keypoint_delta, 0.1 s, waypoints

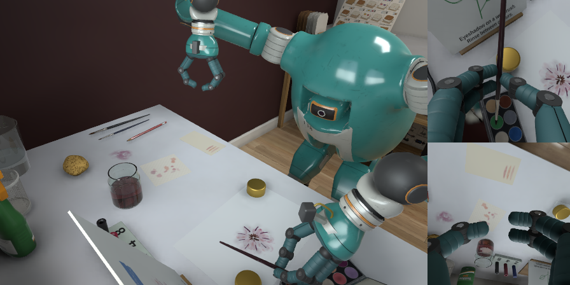R -35 326 784, -6 99 -12, 92 0 -39, 22, tips 0 -20 130, 12 19 130, -12 19 131. L 126 447 304, -59 80 -5, -8 0 100, 1, tips 0 10 145, 12 -9 146, -12 -9 146. Base. Camera 536, 1 54 84, 100 -1 0

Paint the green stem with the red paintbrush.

R498500500499501501507500499t500499501i500501501m500500500 L504514496500500496500500504t500486494i500513494m500510496 B500500500
